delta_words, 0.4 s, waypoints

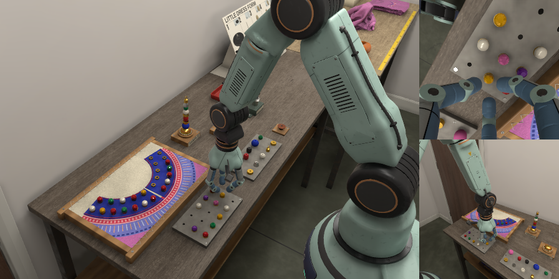R 77 790 780, 1 100 -1, -89 1 45, 22, tips 0 -19 146, 16 10 147, -16 9 147. Base. Camera 1646, 3 62 78, 100 -5 0

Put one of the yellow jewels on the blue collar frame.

R right 1 down 34 away 1 tipaway 0 open 1t500500500i500500500m500500500 B500500500
